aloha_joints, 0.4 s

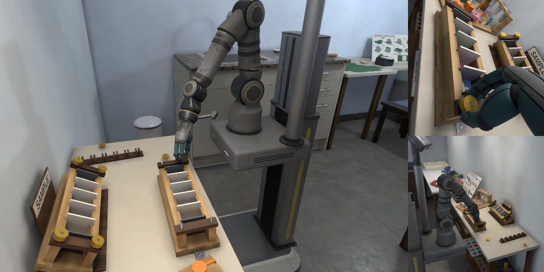R joints -1 -2 16 146 83 18 -107, 346 157 89, 0 0 -100, 67 74 0, 23, tips 11 21 104, 20 56 106, 6 56 106. Torso joints 507. Base. Camera 505 902 540, -26 -86 -44, -96 29 1
[-0.024, -0.031, 0.278, 2.552, 1.441, 0.316, -1.871, 0.28, 0.011, 0.021, 0.104, 0.020, 0.056, 0.106, 0.006, 0.056, 0.106, 0.507, 0.000, 0.000, 0.000]

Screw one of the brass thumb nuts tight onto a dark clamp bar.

[0.031, 0.240, 0.212, 2.217, 0.831, 0.858, -2.148, 0.47, 0.012, 0.013, 0.104, 0.019, 0.063, 0.106, 0.006, 0.064, 0.105, 0.507, 0.000, 0.000, 0.000]
